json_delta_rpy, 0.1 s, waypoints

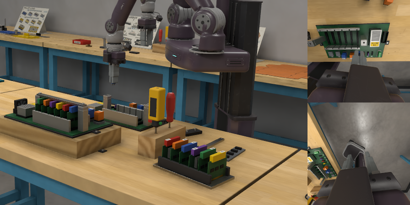R 157 -478 1128, 0 0 -100, -75 -66 0, 40. L 372 -73 1023, 0 2 -100, 49 -87 -1, 4. Base. Camera 624 1849 1415, -21 -95 -24, -98 21 4

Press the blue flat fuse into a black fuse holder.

{"right": {"position": {"x": -0.6, "y": 0.9, "z": 0.4}, "rotation": {"roll": 0.1, "pitch": 0.1, "yaw": 0.7}}, "left": {"position": {"x": -8.9, "y": -90.1, "z": -60.0}, "rotation": {"roll": -0.8, "pitch": -0.2, "yaw": 5.8}, "grip": 0.00}}
